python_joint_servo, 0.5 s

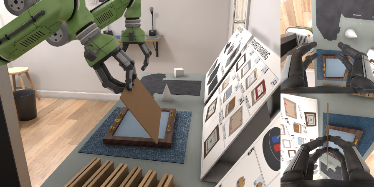R joints -18 -26 48 98 144 104 -24, 509 -75 176, 54 11 -83, -82 -12 -55, 0, tips 19 -5 145, 18 7 146, -18 6 146, -18 -6 145. L joints 11 -21 55 84 75 -165 -111, 429 263 147, 0 0 -100, 100 8 0, 54, tips 18 35 146, 18 -35 147, -18 -35 146, -18 35 146. Torso joints 736. Base. Camera 725 -710 383, -26 91 -33, 96 26 -4
right.servo_j([-0.312, -0.454, 0.837, 1.703, 2.514, 1.810, -0.419])
right.gripper.move(0.000)
right.move_thumb(0.019, -0.005, 0.145)
right.move_index(0.018, 0.007, 0.146)
right.move_middle(-0.018, 0.006, 0.146)
right.move_ring(-0.018, -0.006, 0.145)
left.servo_j([0.185, -0.359, 0.967, 1.460, 1.308, -2.872, -1.937])
left.gripper.move(0.054)
left.move_thumb(0.018, 0.035, 0.146)
left.move_index(0.018, -0.035, 0.147)
left.move_middle(-0.018, -0.035, 0.146)
left.move_ring(-0.018, 0.035, 0.146)
torso.move(0.736)
base.move(0.000, 0.000, 0.000)

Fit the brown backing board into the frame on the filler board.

right.servo_j([-0.640, -0.620, 0.556, 1.896, 2.506, 1.186, 0.072])
right.move_thumb(0.019, 0.025, 0.125)
right.move_index(0.018, -0.034, 0.113)
right.move_middle(-0.018, -0.035, 0.113)
right.move_ring(-0.018, 0.033, 0.115)
left.servo_j([0.185, -0.353, 0.961, 1.459, 1.306, -2.870, -1.939])
left.move_thumb(0.019, 0.036, 0.147)
left.move_index(0.018, -0.035, 0.146)
